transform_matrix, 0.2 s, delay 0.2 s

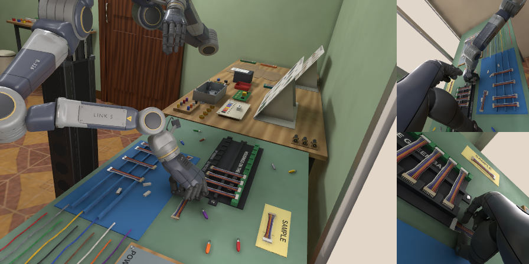R 466 -242 -4, 2 0 -100, 100 -2 2, 7, tips 14 31 107, 19 61 108, 7 45 63, -10 43 56, -22 42 51. L 249 40 319, 10 -24 -97, -37 89 -26, 96, tips 15 12 123, 21 -106 124, 4 -106 125, -13 -107 122, -28 -104 102. Base. Camera 633 -815 490, -24 87 -44, 94 33 12
right matrix: 0.020 1.000 0.017 0.466 1.000 -0.021 0.004 -0.242 0.005 0.017 -1.000 -0.004; gripper: 0.007; thumb: 0.014 0.031 0.107; index: 0.019 0.061 0.108; middle: 0.007 0.045 0.063; ring: -0.010 0.043 0.056; little: -0.022 0.042 0.051
left matrix: -0.923 -0.374 0.096 0.249 -0.386 0.891 -0.238 0.040 0.003 -0.257 -0.966 0.319; gripper: 0.096; thumb: 0.015 0.012 0.123; index: 0.021 -0.106 0.124; middle: 0.004 -0.106 0.125; ring: -0.013 -0.107 0.122; little: -0.028 -0.104 0.102
base: 0.000 0.000 0.000

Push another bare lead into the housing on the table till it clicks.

right matrix: 0.020 1.000 0.018 0.466 1.000 -0.020 0.005 -0.246 0.005 0.018 -1.000 -0.004; gripper: 0.009; thumb: 0.013 0.030 0.107; index: 0.019 0.062 0.108; ring: -0.011 0.043 0.056; little: -0.022 0.041 0.051
